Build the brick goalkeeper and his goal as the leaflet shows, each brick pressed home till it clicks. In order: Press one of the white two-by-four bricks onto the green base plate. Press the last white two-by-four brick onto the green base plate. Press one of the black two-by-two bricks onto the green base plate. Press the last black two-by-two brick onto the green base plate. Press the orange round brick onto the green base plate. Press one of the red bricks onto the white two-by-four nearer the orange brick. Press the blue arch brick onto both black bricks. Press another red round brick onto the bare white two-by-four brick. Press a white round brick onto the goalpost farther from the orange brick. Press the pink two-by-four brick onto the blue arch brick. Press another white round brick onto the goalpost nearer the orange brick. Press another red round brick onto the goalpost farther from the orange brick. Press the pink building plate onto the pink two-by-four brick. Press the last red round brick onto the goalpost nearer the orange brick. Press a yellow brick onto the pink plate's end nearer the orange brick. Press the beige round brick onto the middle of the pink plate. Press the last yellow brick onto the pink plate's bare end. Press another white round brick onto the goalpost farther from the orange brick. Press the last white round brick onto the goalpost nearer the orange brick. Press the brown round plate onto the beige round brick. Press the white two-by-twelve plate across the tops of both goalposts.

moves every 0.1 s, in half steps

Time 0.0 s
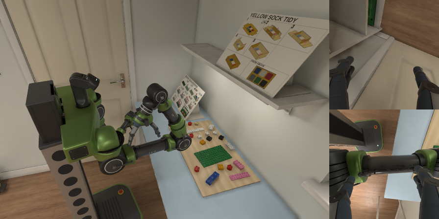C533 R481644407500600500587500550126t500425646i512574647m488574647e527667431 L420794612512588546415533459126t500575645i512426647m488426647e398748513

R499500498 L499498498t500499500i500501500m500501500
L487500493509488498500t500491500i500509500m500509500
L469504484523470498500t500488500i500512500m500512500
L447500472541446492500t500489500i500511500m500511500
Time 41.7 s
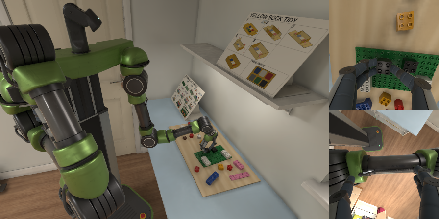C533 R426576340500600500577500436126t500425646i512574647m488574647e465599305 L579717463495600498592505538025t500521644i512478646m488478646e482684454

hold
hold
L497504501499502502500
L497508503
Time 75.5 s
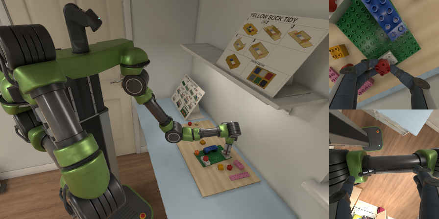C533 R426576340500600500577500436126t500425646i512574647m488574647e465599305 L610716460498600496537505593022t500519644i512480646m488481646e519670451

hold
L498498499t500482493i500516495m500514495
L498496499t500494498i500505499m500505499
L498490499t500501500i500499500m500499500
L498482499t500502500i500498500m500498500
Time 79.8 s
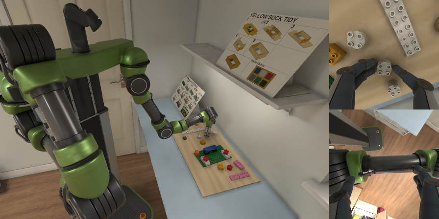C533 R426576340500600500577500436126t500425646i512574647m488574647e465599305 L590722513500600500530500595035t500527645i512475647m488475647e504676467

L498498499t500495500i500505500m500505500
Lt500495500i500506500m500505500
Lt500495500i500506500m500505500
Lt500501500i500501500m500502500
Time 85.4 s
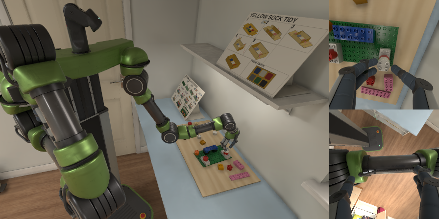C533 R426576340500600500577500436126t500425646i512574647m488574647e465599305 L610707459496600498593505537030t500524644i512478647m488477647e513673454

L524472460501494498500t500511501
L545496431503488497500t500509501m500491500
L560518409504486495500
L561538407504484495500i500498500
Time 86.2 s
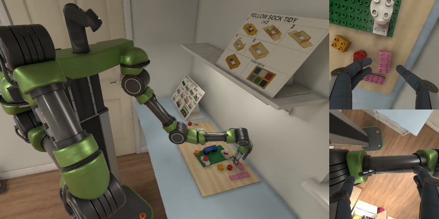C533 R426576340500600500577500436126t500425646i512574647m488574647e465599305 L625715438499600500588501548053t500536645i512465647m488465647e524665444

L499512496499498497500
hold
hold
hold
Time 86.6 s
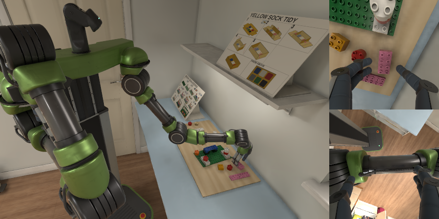C533 R426576340500600500577500436126t500425646i512574647m488574647e465599305 L625716438500600500587500549053t500536645i512465647m488465647e524665444

L499512502t500496500i500504500m500504500
L499526502500502500500t500495500i500505500m500505500
L499534502t500495500i500505500m500505500
L498530499t500495500i500505500m500505500
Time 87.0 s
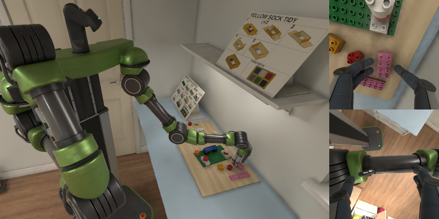C533 R426576340500600500577500436126t500425646i512574647m488574647e465599305 L625720438500600500588500548044t500531646i512470647m488470647e524665444

L498518499t500495500i500505500m500505500
Lt500495500i500505500m500505500
Lt500495500i500505500m500505500
Lt500495500i500505500m500505500
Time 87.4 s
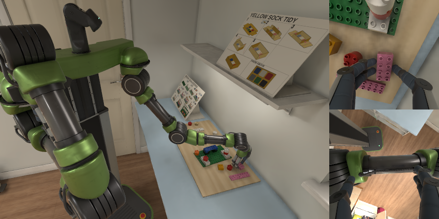C533 R426576340500600500577500436126t500425646i512574647m488574647e465599305 L625722438500600500588500548033t500525646i512475647m488475647e524665444

Lt500495500i500505500m500505500
L497494501500498500500t500498500i500506500m500505500
L496474501500494500500t500494498i500505498m500504498
L492450504500484500500t500483494i500512496m500512496
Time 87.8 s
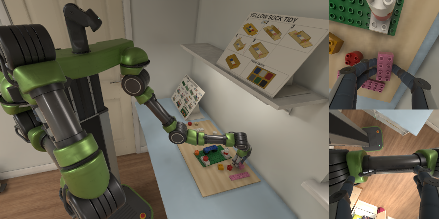C533 R426576340500600500577500436126t500425646i512574647m488574647e465599305 L625720438500600500587500550028t500523646i512478647m488478647e524665444

L484436509500458500500t500473487i500519492m500519492
L476434515500428500500t500472487i500521492m500521492
L470444521500404500500i500523491m500522491
L466454525500394500500m500523491
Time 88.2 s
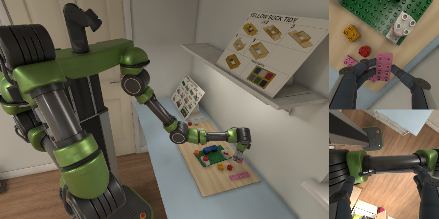C533 R426576340500600500577500436126t500425646i512574647m488574647e465599305 L622711440500600499564500577025t500520644i512478647m488478646e526664443

L464464526498388499500
L462468525497388495500
L457474528491396476500
L454476529485406457500
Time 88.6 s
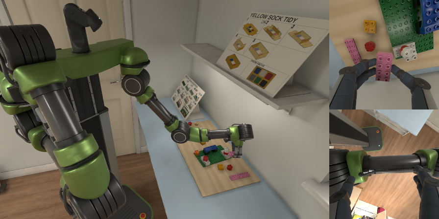C533 R427576340500600500577500436126t500425646i512574647m488574647e465599305 L615705445510599498497503600025t500520644i512478647m488478646e528662443

L450482530476414441500
L452484528467418434500
L456490525460418438500
L460492524452418443500
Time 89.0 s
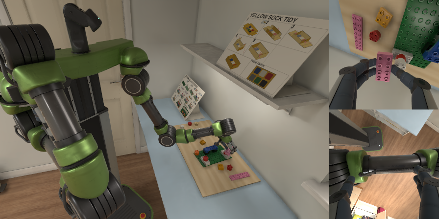C533 R426576340500600500577500436126t500425646i512574647m488574647e465599305 L608702450549587494455531584025t500520644i512478647m488478646e510674448

L466494520444416454500
L470496519439416461500
L473496516436414470500
L473496516431414479500
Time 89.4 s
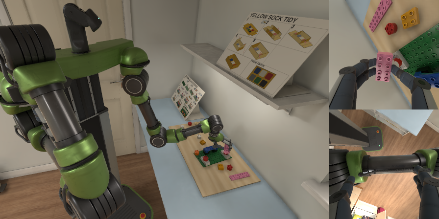C533 R426576340500600500577500436126t500425646i512574647m488574647e465599305 L604701453571571496435567535025t500520644i512478647m488478646e496680452

L475496517429414486500
L476496515428414495500
L478496516427414503500
L478496516428414512500
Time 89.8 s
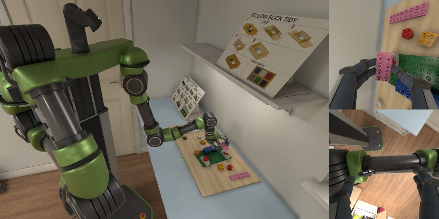C533 R426576340500600500577500436126t500425646i512574647m488574647e465599305 L600701456573569504436570469025t500520644i512478647m488478646e491682454

L478496516428414518500
L478496516430416525500
L475496519433416535500
L474496521437418542500
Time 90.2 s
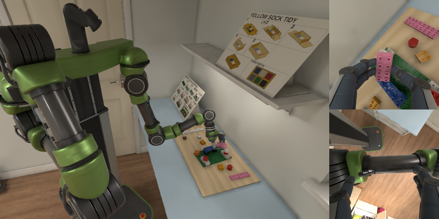C533 R426576340500600500577500436126t500425646i512574647m488574647e465599305 L596701459557582507457537417025t500520644i512478647m488478646e492681457

L471498524444416548500
L470500526452416554500
L466506526467418561500
L466508526479422563500
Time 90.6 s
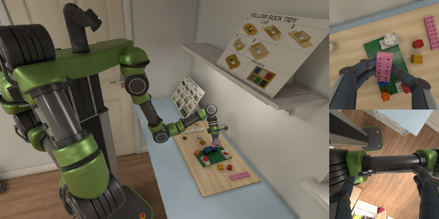C533 R426576340500600500577500436126t500425646i512574647m488574647e465599305 L590702463524597504499504400025t500520644i512478647m488478646e498679461

L469514523490428556500
L472520520497436541500
L480526514501452523500
L485528508501470511500t500475489i500524490
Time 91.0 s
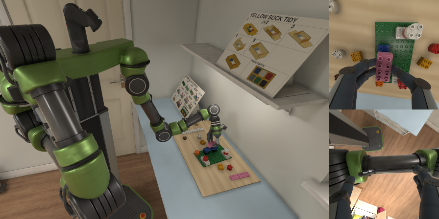C533 R426576340500600500577500436126t500425646i512574647m488574647e465599305 L586705466500600505531504405025t500520644i512478647m488478646e502678462

L490522503501486503500
L496510501
L498502499501498498500
hold
hold
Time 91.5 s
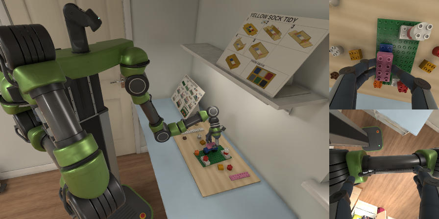C533 R426576340500600500577500436126t500425646i512574647m488574647e465599305 L585708466498600505537505407025t500521644i512478646m488478646e500679461

L498502499
L498508499498500499500
L498510499
L497508501
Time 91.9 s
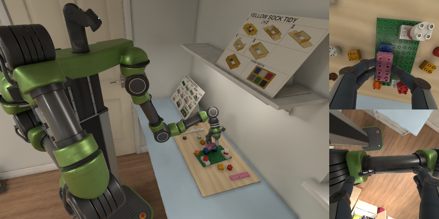C533 R426576340500600500577500436126t500425646i512574647m488574647e465599305 L586710466498600504537504407025t500521644i512478646m488478646e500679461

L497506501
L497508501
L496514499
L496520499
